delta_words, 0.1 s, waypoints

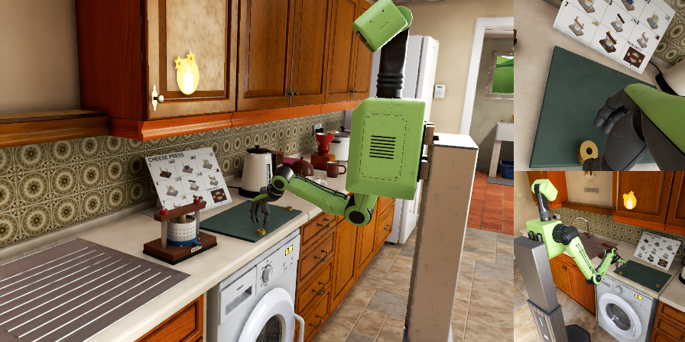R 36 546 1526, 0 100 0, -55 0 84, 45, tips 15 17 124, 24 77 125, 6 77 125, -10 40 66. Base. Camera 605, 1 22 98, 100 -4 0

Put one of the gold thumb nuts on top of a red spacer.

R right 5 down 3 away 2 cw 1 open 1t500500500i500500500m500501500r500500499 B500500500
